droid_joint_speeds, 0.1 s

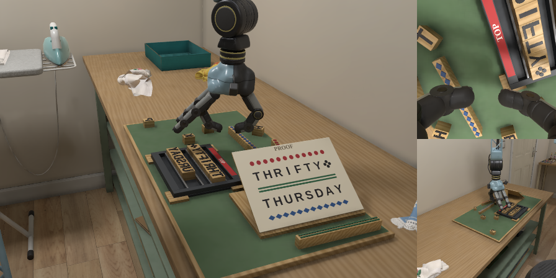R joints -47 71 -13 107 -104 -14 -31, 505 317 77, -3 0 -100, -100 5 3, 29, tips 0 -27 158, 30 125 157, 0 25 160, -30 124 158. Torso joints 843. Camera 452 -630 484, 0 91 -41, 100 0 1

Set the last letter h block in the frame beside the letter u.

[-0.38, 0.21, -0.46, -0.48, -0.30, -0.58, 1.12, 0.81, 0.000, 0.000, 0.000, 0.000, 0.000, 0.000, 0.000, 0.000, 0.000, 0.000, -0.010, 0.004, 0.000]
